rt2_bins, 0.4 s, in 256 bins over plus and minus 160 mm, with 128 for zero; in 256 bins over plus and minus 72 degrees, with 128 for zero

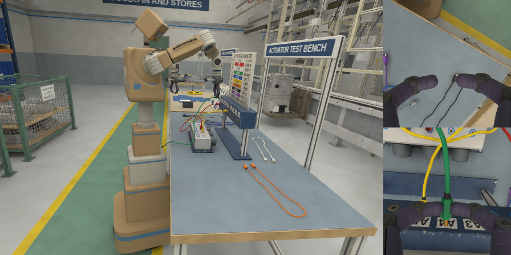R 458 -157 299, 8 -2 -100, 21 98 0, 7, tips 0 -13 130, 0 11 131. L 303 361 239, 0 -1 -100, -29 96 -1, 22, tips 0 19 130, 0 -19 131. Base. Camera -190 -1432 550, 33 89 -32, 94 -34 5

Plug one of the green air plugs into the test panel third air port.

0 128 128 128 128 128 128 255 128 128 128 128 128 128 128 128 128 128 128 128 211 128 128 128 128 128 128 133 141 127
